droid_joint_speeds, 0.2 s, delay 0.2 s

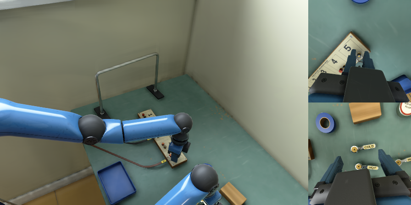R joints 8 23 102 0 -108 -2, 597 -288 94, 29 -4 -96, -10 -100 1, 94. L joints -28 57 34 0 -90 -40, 651 -83 50, 1 -1 -100, -92 -39 0, 21. Torso joints 609. Camera 210 -399 888, 49 52 -70, 76 -64 5

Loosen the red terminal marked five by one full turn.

[0.01, 0.00, 0.00, 0.01, 0.00, -0.01, 0.00, 0.12, -0.04, 0.07, 0.00, -0.03, -2.25, 0.78, 0.000]
